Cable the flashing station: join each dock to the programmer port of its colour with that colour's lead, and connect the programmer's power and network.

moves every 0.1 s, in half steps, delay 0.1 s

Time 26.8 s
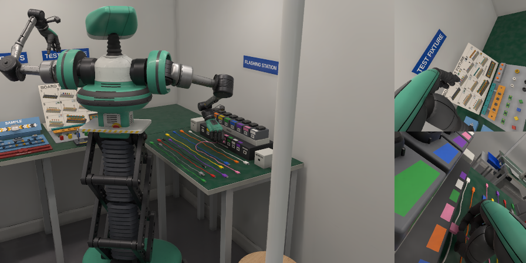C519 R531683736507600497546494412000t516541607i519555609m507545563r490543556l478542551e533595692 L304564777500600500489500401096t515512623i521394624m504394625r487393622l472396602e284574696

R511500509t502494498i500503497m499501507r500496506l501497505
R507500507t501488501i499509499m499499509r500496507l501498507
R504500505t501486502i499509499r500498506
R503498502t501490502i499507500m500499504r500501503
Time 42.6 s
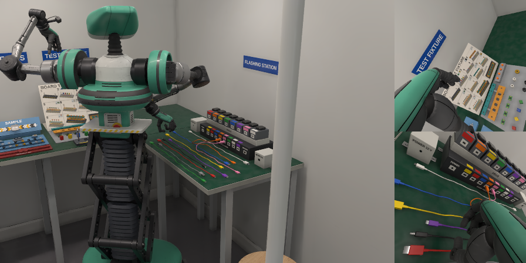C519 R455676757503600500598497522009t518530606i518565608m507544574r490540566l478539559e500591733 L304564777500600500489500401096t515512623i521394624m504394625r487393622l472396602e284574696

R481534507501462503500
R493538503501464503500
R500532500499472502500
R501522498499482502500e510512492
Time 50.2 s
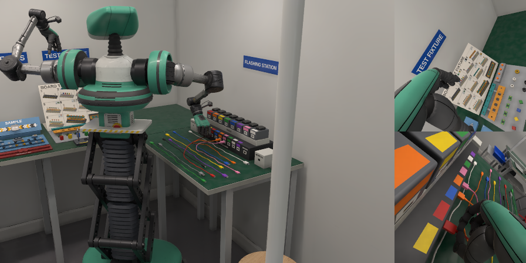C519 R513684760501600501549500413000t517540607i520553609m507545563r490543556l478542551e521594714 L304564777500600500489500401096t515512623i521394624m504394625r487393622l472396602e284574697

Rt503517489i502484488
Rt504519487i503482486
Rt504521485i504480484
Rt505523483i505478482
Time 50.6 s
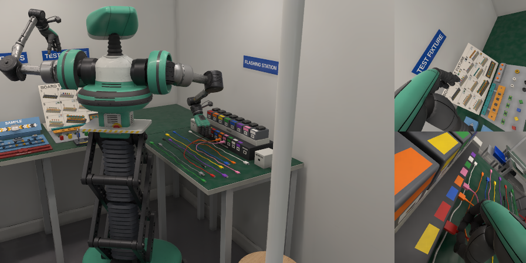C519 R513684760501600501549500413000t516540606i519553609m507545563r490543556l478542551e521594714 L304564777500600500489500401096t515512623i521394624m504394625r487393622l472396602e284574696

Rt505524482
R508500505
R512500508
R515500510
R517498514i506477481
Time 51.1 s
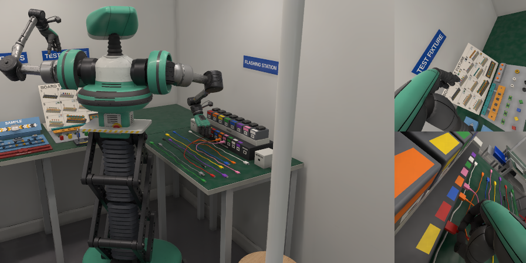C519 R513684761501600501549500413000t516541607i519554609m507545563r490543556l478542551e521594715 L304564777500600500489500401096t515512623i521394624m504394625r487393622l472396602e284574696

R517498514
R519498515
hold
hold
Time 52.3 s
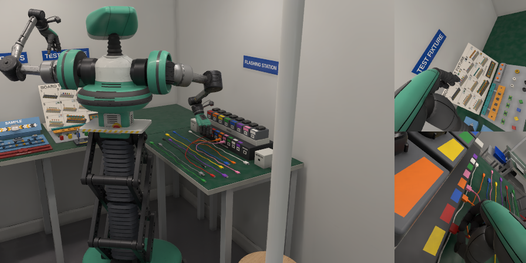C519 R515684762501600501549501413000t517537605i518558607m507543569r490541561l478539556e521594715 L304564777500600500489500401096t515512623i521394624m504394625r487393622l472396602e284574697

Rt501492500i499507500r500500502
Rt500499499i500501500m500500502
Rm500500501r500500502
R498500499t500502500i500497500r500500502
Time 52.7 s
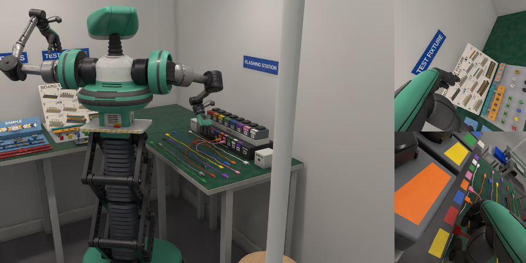C519 R516684763501600501549501413011t518528607i518566608m506543574r490541564l478539559e521594715 L305564777500600500489500401096t515512623i521394624m504394625r487393622l472396602e284574697

R497500498
R495500497t500501500i500499500r500499501
R496500495
R496496495
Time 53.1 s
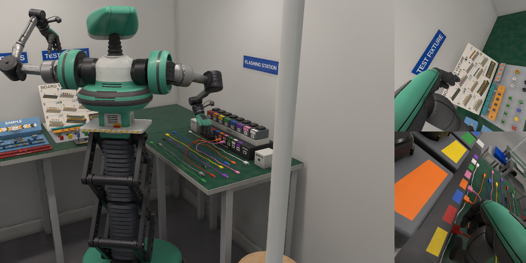C519 R515684762501600501549501413009t518530607i518564608m506543574r490540566l479539559e521594715 L305564777500600500489500401096t515512623i521394624m504394625r487393622l472396602e284574697

R493490496
R489482495500496500500
R484476492500490500500
R475472491500482500500
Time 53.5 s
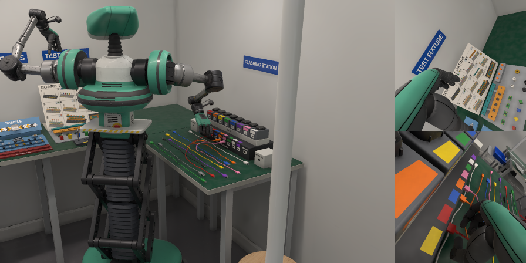C519 R513682761501600501551501414009t518530607i518564608m506543574r490540566l479539559e522592714 L304564777500600500489500401096t515512623i521394624m504394625r487393622l472396602e284574697

R465472492500476500500
R453478498500468500500
R448484507500462500500
R443492518500460500500e480492527
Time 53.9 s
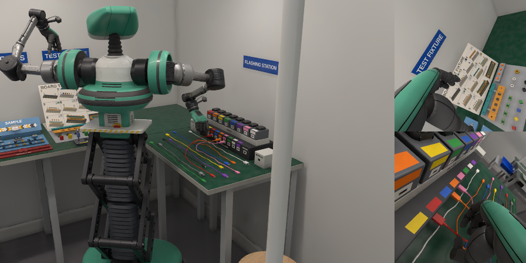C519 R505677760501600502566501425009t518530607i518564608m506543574r490540566l479539559e522590714 L305564777500600500489500401096t515512623i521394624m504394625r487393622l472396602e284574697

R440496526498460499500
R438498529498458499500
R438498529500458500500
R441498529500458500500
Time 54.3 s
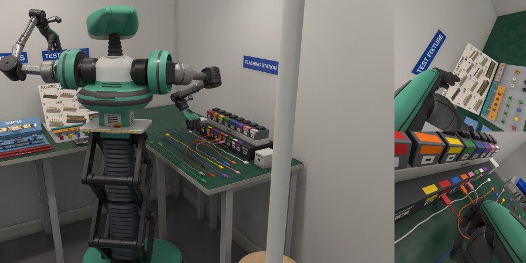C519 R492676766501600501587500450009t518530607i518564608m506543574r490540566l479539559e516590721 L304564777500600500489500401096t515512623i521394624m504394625r487393622l472396602e284574697

R441498529500460500500
R440498530500460500500
R440496530500460500500
R440496530500458500500
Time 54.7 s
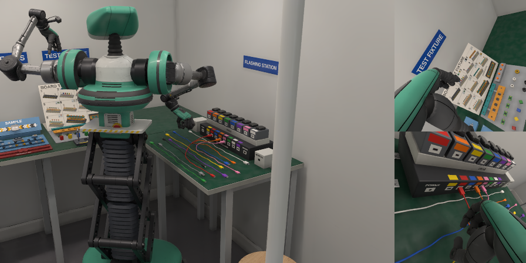C519 R480676773501600501597500477009t518530607i518564608m506543574r490540566l479539559e509590727 L305564777500600500489500401096t515512623i521394624m504394625r487393622l472396602e284574697

R438498529500458500500
R441500529500458500500
R444500528500460500500
R450504525500460500500
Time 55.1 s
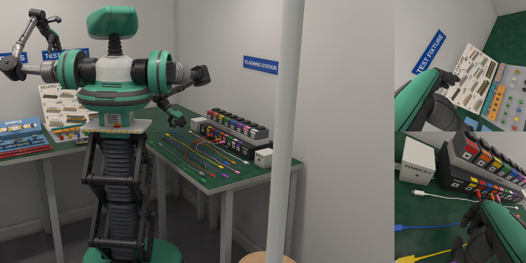C519 R468676779500600501600500506009t518530607i518564608m506543574r490540566l479539559e502589732 L304564777500600500489500401096t515512623i521394624m504394625r487393622l472396602e284574697

R461512520500460500500
R472522513499458502500
R483530508499458502500
R493532503502462501500
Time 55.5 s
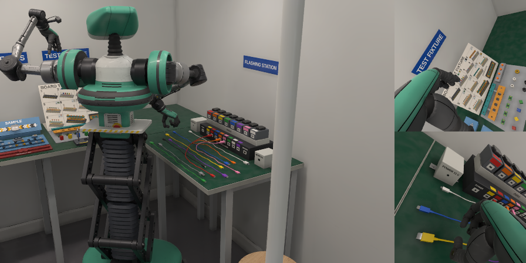C519 R462679782500600500595500531009t518530607i518564608m506543574r490540566l479539559e500590734 L304564777500600500489500401096t515512623i521394624m504394625r487393622l472396602e284574697

R500532500502470501500
R500524500500478500500
R500516500500484500500
hold
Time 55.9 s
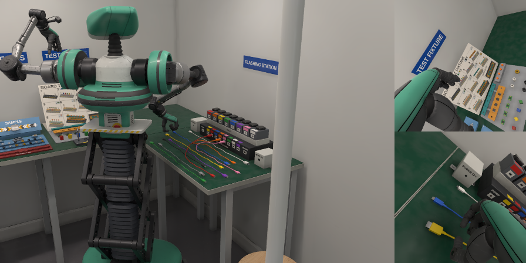C519 R461684782500600500587500550009t518530607i518564608m506543574r490540566l479539559e501591733 L305564777500600500489500401096t515512623i521394624m504394625r487393622l472396602e284574697

hold
hold
R498510506500500500500
R494520513500498500500
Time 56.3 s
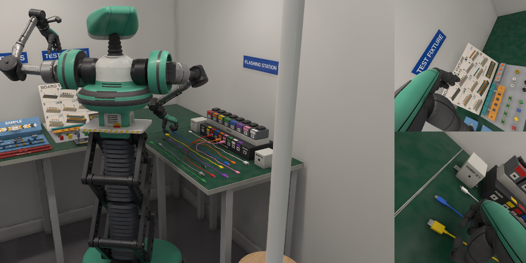C519 R461686783500600500586500552009t518530607i518564608m506543574r490540566l479539559e501591733 L305564777500600500489500401096t515512623i521394624m504394625r487393622l472396602e284574697

R490532515
R490534515500498500500
R493528510500498500500
R500518504
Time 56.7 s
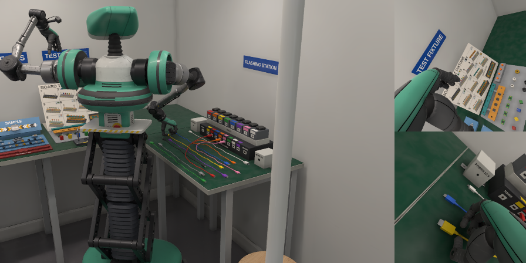C519 R459692785500600500585500553009t518530607i518564608m506543574r490540566l479539559e496595734 L304564777500600500489500401096t515512623i521394624m504394625r487393622l472396602e284574697

R500510500
hold
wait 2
Rt500502500i500498501
Rt500504500i500496501
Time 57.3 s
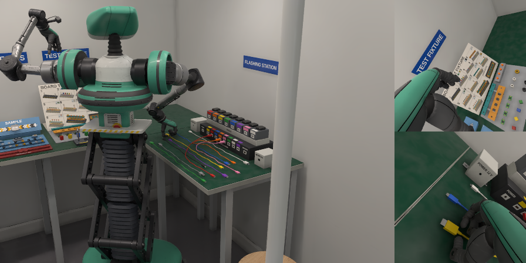C519 R459693785500600500585500553008t518530606i518564607m506543574r490540566l479539559e496595734 L304564777500600500489500401096t515512623i521394624m504394625r487393622l472396602e284574697

hold
Rt500503500i501496500
Rt500502500i501495500
Rt500502500
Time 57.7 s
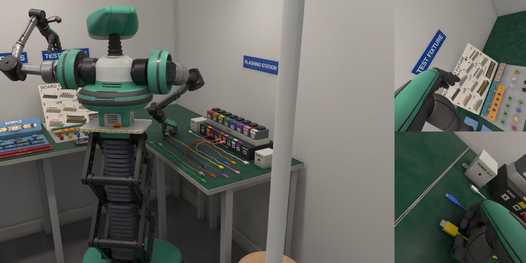C519 R460693786500600501585499553003t518534606i518561607m506543574r490540566l479539559e496595734 L305564777500600500489500401096t515512623i521394624m504394625r487393622l472396602e284574697

Rt500502500
Rt500502500i500496500
Rt500502500
Rt500502500i500496500
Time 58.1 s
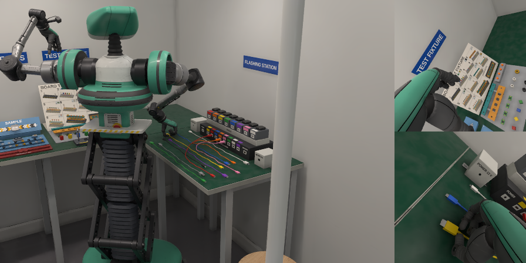C519 R460693786500600501585499553000t518536606i518559607m506543574r490540566l479539559e496595734 L305564777500600500489500401096t515512623i521394624m504394625r487393622l472396602e284574697

Rt500503500i500496500
hold
Ri500496500
Rt500503500i500496500
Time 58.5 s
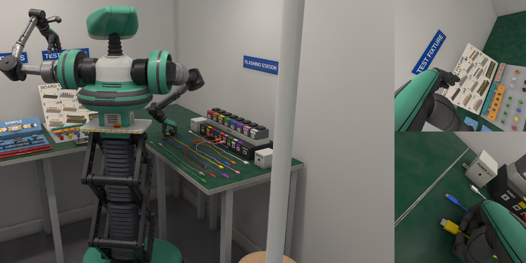C519 R460693786500600501585499553000t518539606i519557608m506543574r490540566l479539559e496595734 L305564777500600500489500401096t515512623i521394624m504394625r487393622l472396602e284574697

Rt500503500i501496500
Rt500499500i501495500
Rt501503498i501496498
Rm500500498r500501499l500501499
Rr500501498
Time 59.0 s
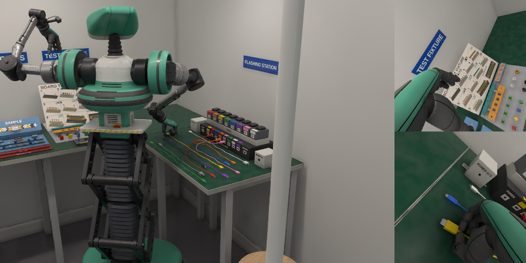C519 R460693786500600501585499553000t518540606i519556607m506543573r490540565l478539559e496595734 L305564777500600500489500401096t515512623i521394624m504394625r487393622l472396602e284574697

Rm500500498l501500498
hold
Rm500500499r500500499
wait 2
R497500498
R497494498
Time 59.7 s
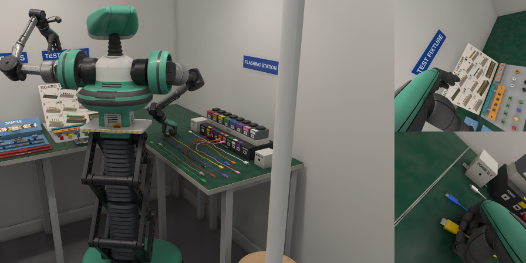C519 R460693786500600501585500553000t518540606i519556607m506543572r490541563l479539557e496595734 L305564777500600500489500401096t515512623i521394624m504394625r487393622l472396602e284574697

R498482499500506500500
R500468500500514500500
R500458500500524500500
R499454497500532500500
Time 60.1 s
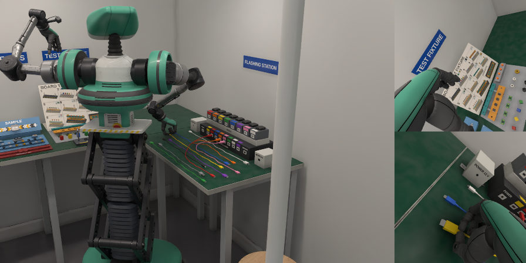C519 R459688786500600500588500547000t518540606i519555607m506543571r490541563l479539557e496593734 L304564777500600500489500401096t515512623i521394624m504394625r487393622l472396602e284574697

R502454497503536499500
R508458495503540499500i500497499
R518470490501542498500t500504498i500496498m500500499l500501500
R527480484500542500500r500500499
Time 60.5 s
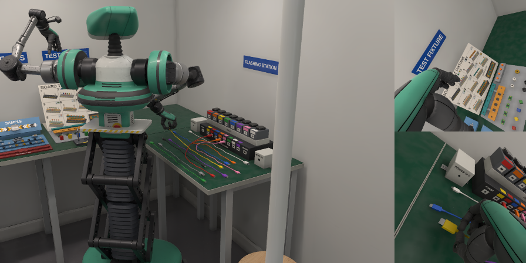C519 R460680785500600502597499523000t518540606i519555607m506543571r490541563l479539557e496592735 L304564777500600500489500401096t515512623i521394624m504394625r487393622l472396602e284574697

R534492477502540501500t500505497i501495498l500501499
R541496474503542499500t501506497m500500498r500500498
R543500473501542498500t501507496i501494497r500501498l500500498
R542500475501542498500t501508496i501493496m500500497r500501497l500500498
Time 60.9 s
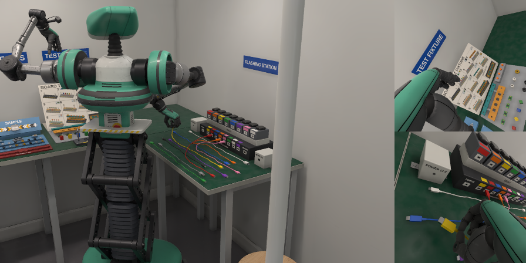C519 R469678780502600503599499490000t518540606i519554607m506543569r490541561l479540556e500593733 L305564777500600500489500401096t515512623i521394624m504394625r487393622l472396602e284574697

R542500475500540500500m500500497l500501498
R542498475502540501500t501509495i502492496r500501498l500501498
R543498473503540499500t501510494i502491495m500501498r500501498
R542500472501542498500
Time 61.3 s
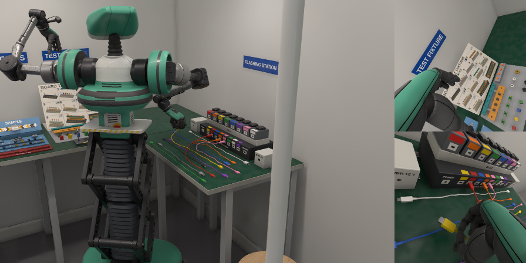C519 R476678775502600504594499466000t518541606i520554608m506543566r490542559l478541553e505594729 L304564777500600500489500401096t515512623i521394624m504394625r487393622l472396602e284574697

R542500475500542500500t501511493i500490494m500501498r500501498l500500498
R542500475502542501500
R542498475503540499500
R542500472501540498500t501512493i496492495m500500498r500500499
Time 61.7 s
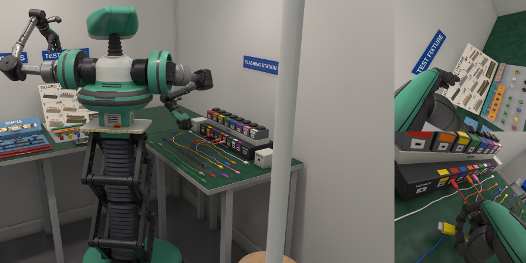C519 R485678770504600504580500440000t517541606i525552607m506545564r490543557l478541551e511594725 L304564777500600500489500401096t515512623i521394624m504394625r487393622l472396602e284574697

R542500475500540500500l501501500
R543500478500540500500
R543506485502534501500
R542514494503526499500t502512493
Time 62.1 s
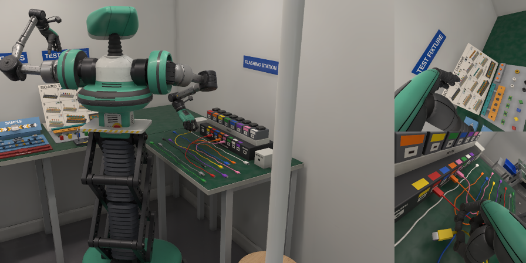C519 R493678765505600504560500420000t517541606i525552607m506545563r490543556l478542551e516595720 L304564777500600500489500401096t515512623i521394624m504394625r487393622l472396602e284574697

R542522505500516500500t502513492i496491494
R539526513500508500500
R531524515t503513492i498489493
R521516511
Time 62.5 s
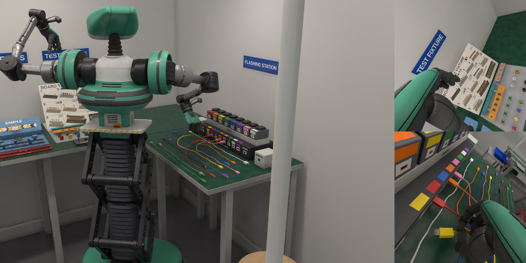C519 R502683766505600504551501414000t513542606i519553608m506545562r490543556l479542551e516596720 L305564777500600500489500401096t515512623i521394624m504394625r487393622l472396602e284574697

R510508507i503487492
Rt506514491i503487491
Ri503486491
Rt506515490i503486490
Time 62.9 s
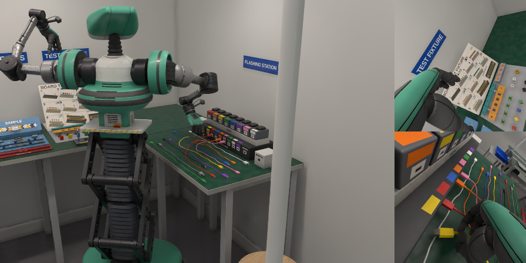C519 R504684767505600504551500414000t513542606i519553608m506545562r490543556l479542551e515597720 L304564777500600500489500401096t515512623i521394624m504394625r487393622l472396602e284574697

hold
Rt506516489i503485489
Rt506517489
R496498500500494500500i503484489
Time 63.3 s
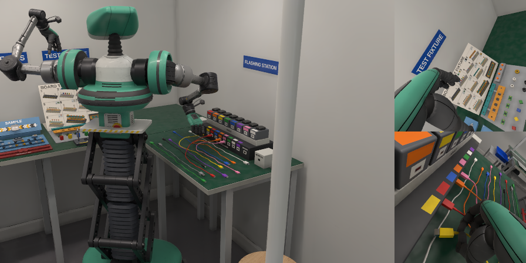C519 R504684767506600504551501414000t514542606i519553608m506545562r490543556l479542551e515597720 L304564777500600500489500401096t515512623i521394624m504394625r487393622l472396602e284574697

R493496500500488500500t506518488i503484488
R486494503497478501500t507518488i504483488
R481494507496468502500t507519487i504483487
R474496514496462502500i504482487
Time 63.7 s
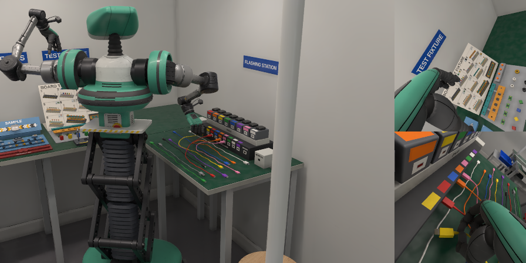C519 R502683767505600503560500420000t513542607i519553609m506545562r490543556l479542551e515596721 L305564777500600500489500401096t515512623i521394624m504394625r487393622l472396602e284574697

R475496520498460503500t507520486i504482486
R474498521496460502500
R475498520496460502500t507521485i504481485
R475502520496462502500
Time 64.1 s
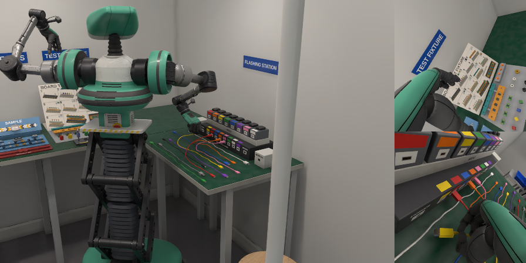C519 R497683771502600502580499440000t514542607i519553609m506545562r490543556l479542551e512595723 L304564777500600500489500401096t515512623i521394624m504394625r487393622l472396602e284574697

R479508518499468502500i504480484
R485520512499476502500t507522484
R490530508499484502500t508522483i505479483
R496534502
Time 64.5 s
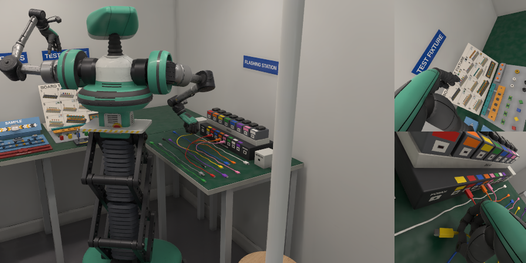C519 R493687774500600500591500459000t514542607i519553609m506545562r490543556l479542551e510596725 L304564777500600500489500401096t515512623i521394624m504394625r487393622l472396602e284574697

R497532501t508523482i505479482
R500524500
R502514501i505478482
Rt508524481i505478481
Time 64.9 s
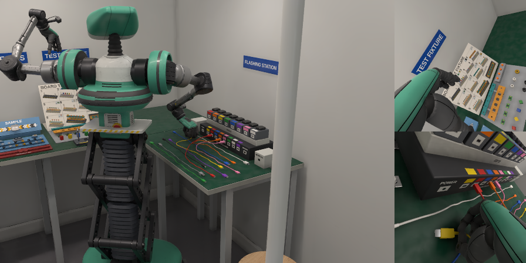C519 R492692775500600500591500460000t513542607i519553609m506545562r490543556l479542551e508599726 L304564777500600500489500401096t515512623i521394624m504394625r487393622l472396602e284574697

Rt507521485i504481485m500501500r499501499l500500499
Rt506517489i503484489m500501499r499501498
Rt505512492i502488492
Rr500500499
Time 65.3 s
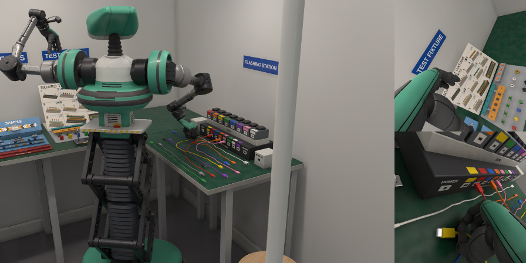C519 R492692775500600500591500460000t514542607i519553609m506545562r489544555l478542550e508599726 L304564777500600500489500401096t515512623i521394624m504394625r487393622l472396602e284574697

Rt505507494i501494494m500499503r500499502l500499501
Rt504496499i499504497m500499506r500498505l501498505
Rt503488500i498511499m500499508r500497509l501498506
Rt504487501i498512500l501498507
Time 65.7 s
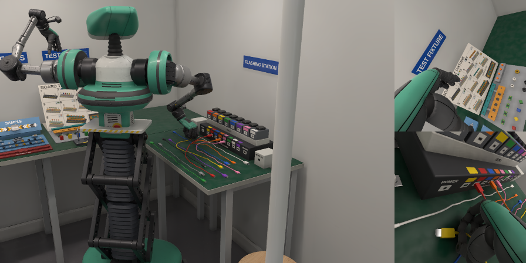C519 R492692775500600500591500460000t516538606i519557607m506544567r490541560l478540554e508599726 L304564777500600500489500401096t515512623i521394624m504394625r487393622l472396602e284574697

Ri499508501r500500504
Rm500500502r500500502
Rt500499500m500499504r500500502l500500501
Ri500499500l500500501
